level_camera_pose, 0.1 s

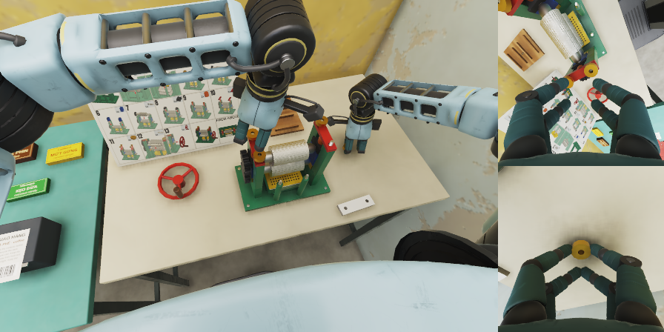R 334 622 428, 20 98 -5, 24 0 97, 21, tips 19 -19 130, 19 19 131, -19 6 126, -19 -6 126. L 15 364 286, -7 98 17, -36 13 -92, 32, tips 18 24 131, 19 -25 131, -19 -23 131, -19 24 131. Base. Camera 649, 0 87 50, 100 0 0
R583656357520598495524500597021t500500500i500500500m500500500r500500500 L504591322493598517464513408032t500500500i500500500m500500500r500500500 B500500500

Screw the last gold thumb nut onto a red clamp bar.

R583645356520598495522501598007t500507499i500488497m500503502r500497502 L504591322494598517519518404032r500501500
